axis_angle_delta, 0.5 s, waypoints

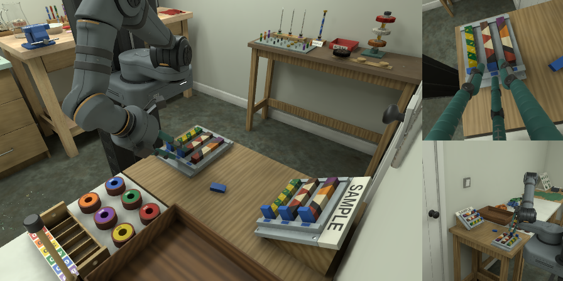R 360 -134 61, 3 67 -74, 87 35 34, 34. Base. Camera 829 -522 531, -52 61 -59, 76 64 -1

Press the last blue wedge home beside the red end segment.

position: 2.6 -0.1 0.8; rotation: 0.02 0.51 -0.86 41.4
base: 0.0 0.0 0.0
